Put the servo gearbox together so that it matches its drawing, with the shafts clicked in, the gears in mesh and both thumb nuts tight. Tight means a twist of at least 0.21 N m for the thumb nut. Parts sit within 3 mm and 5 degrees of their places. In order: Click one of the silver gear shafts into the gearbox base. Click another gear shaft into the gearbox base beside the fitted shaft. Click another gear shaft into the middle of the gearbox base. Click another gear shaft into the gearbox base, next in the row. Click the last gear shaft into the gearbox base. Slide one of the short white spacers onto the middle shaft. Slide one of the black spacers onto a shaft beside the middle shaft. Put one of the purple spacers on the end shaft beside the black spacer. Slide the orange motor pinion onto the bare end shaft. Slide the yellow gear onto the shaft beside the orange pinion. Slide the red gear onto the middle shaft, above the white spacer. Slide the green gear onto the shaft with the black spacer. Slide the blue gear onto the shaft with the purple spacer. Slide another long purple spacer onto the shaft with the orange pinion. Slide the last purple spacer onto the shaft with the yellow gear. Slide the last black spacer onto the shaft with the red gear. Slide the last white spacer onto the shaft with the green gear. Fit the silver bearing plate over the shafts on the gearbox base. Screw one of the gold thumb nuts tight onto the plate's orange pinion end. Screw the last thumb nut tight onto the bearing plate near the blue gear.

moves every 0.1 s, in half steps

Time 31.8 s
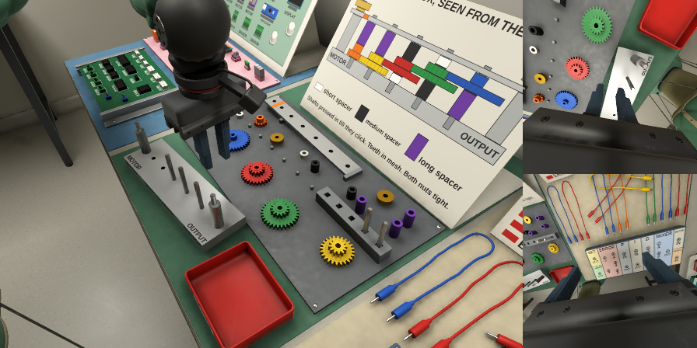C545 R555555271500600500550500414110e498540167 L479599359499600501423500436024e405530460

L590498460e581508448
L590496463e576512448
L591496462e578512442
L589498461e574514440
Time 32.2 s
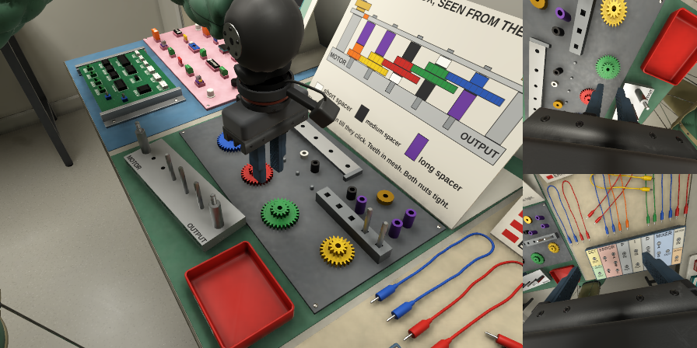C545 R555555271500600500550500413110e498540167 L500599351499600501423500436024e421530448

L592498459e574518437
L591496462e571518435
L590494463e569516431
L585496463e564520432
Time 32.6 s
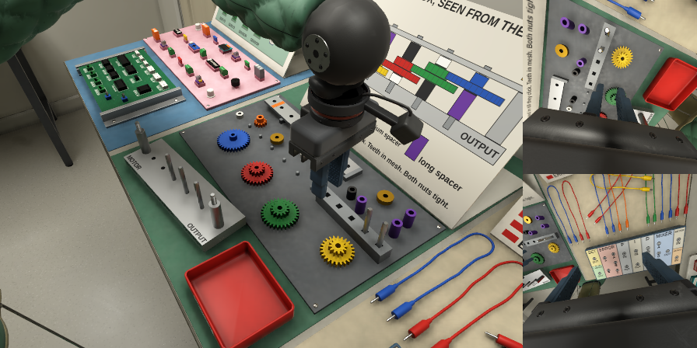C545 R555555271500600500550500413110e498540167 L520599342499600501423500436024e435532434

L572496469e555520440
L552496478e542520454
L527496491e527512470
L508496498
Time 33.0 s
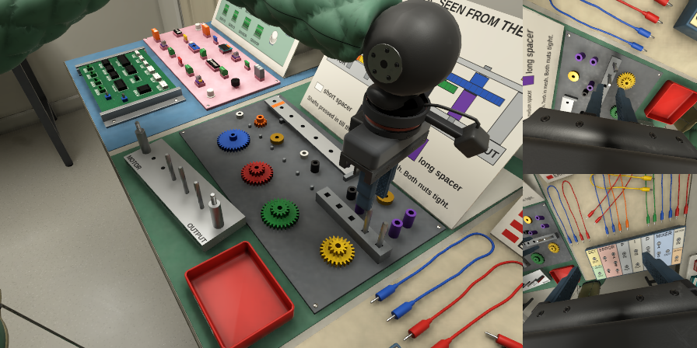C545 R555555271500600500550500414110e498540167 L533599337499600501423500436024e442534425

hold
hold
hold
hold
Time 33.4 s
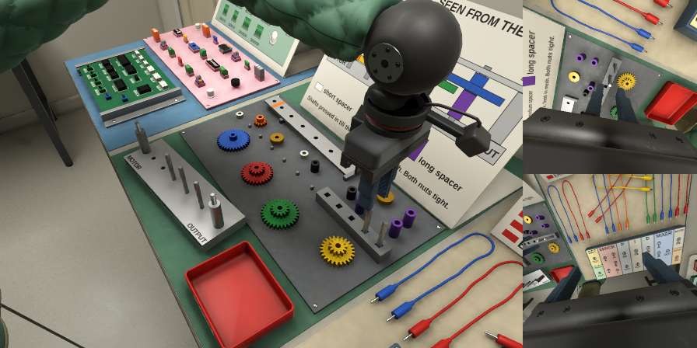C545 R555555271500600500550500413110e498540167 L533599337500600501423500436024e443534425

hold
hold
L496512500
L497528499
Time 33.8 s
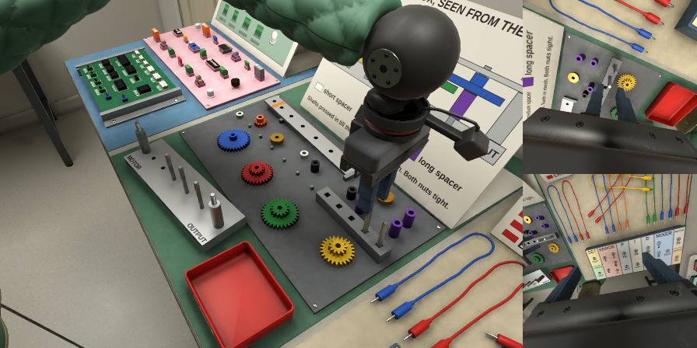C545 R555555271500600500550500413110e498540167 L533601336500600501423500436024e443534425

L498536501
L497536502
L497530502
L497524499e512520493
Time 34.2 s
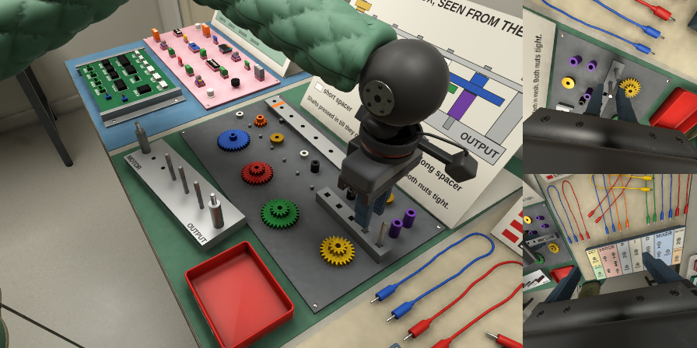C545 R555555271500600500550500413110e498540167 L533609337500600501423500436024e444539426

L497512499e511512491
hold
hold
L497498502500500500477
hold
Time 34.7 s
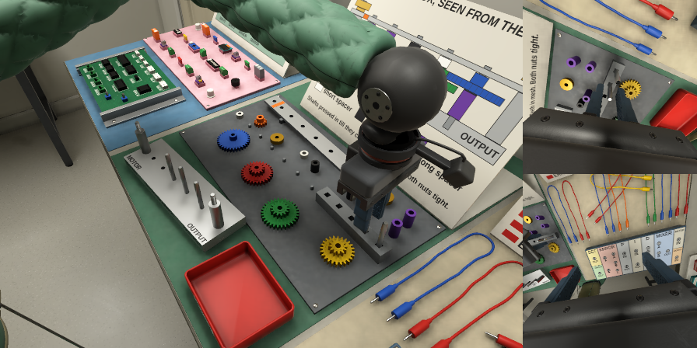C545 R555555271500600500550500413110e498540167 L533610337500600501423500436024e444539426

L497496499
hold
hold
hold
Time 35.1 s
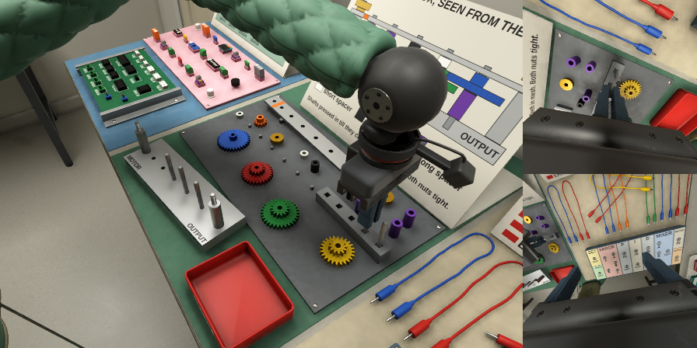C545 R555555271500600500550500413110e498540167 L533610336500600501423500436007e444539426

L497484502
L498470501
L497454499
L494446501e499486491
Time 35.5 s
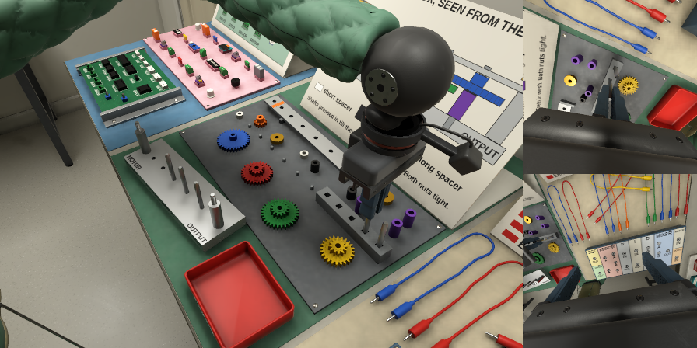C545 R555555271500600500550500413110e498540166 L533604336500600501423500436007e444537426

L483446507e491482501
L466458518e483486515
L440470528e469490537
L418480539e456492552
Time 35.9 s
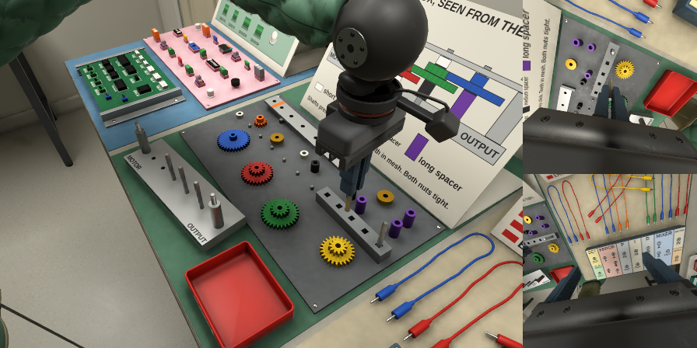C545 R555555271500600500550500414110e498540167 L524596341500600501423501436007e437532431

L408486545e447494559
L404486545e443498561
L405484544e441498558
L404486545e439498557
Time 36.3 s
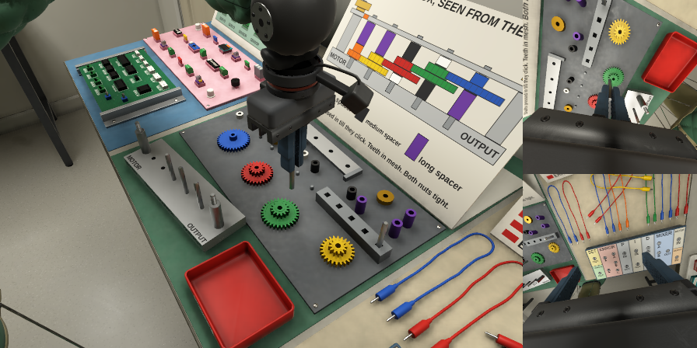C545 R555555271500600500550500413110e498540167 L503593351501600500423501436007e423529445

L402488546e434500558
L402486546e432500554
L401486549e428504554
L402486546e426504551
